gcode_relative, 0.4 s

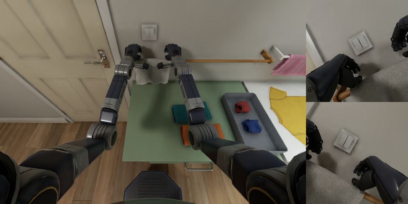R 785 -83 1097, 70 21 -68, 70 0 72, 14, tips 15 33 124, 21 62 125, 4 62 126, -13 63 121, -27 65 109. L 785 83 1096, 71 -21 -67, -69 0 -72, 14, tips 15 -33 124, 21 -62 126, 4 -62 125, -12 -63 122, -27 -65 109. Base. Head 0 55. Camera 107 0 1559, 57 0 -82, 0 -100 0

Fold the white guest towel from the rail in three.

T1 G91 G1 X-9.2 Y1.2 Z-4.1 A0.0 B-0.2 C0.0 S16.2
T2 G91 G1 X-9.6 Y-0.9 Z-4.0 A0.0 B0.0 C0.0 S17.0
T2 M100 (thumb) 0.1 1.4 0.1
